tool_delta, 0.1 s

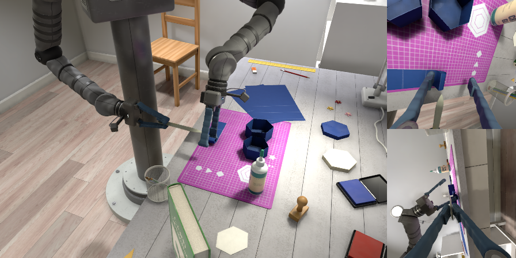R -108 625 848, 91 6 -40, -6 100 2, 4. L 43 627 761, -15 91 -38, -34 -41 -85, 88. Camera 667, -1 61 79, 100 1 0

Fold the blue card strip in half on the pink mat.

R501500540500500500496 L500499503499500500500
